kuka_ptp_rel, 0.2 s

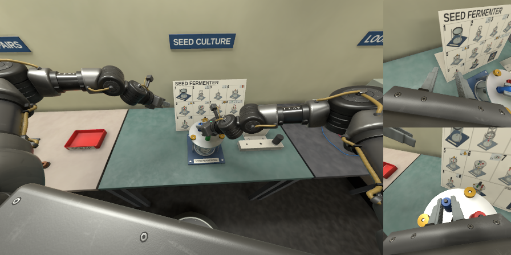R joints 90 16 -114 106 -20 -32 -69, 560 58 186, 48 60 -63, 78 -62 0, 19. L joints 98 52 -108 112 -39 -26 -61, 629 270 247, 67 -25 -70, -35 -94 0, 43. Torso joints 793. Base. Camera 122 15 685, 63 13 -76, 20 -98 0

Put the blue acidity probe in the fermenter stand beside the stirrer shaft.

R: PTP_REL {A1 0.99, A2 0.14, A3 0.46, A4 0.99, A5 -1.17, A6 -0.30, A7 1.12}
R: GRIP(0.0)
L: PTP_REL {A1 0.15, A2 0.04, A3 0.03, A4 0.32, A5 -0.20, A6 -0.17, A7 0.23}
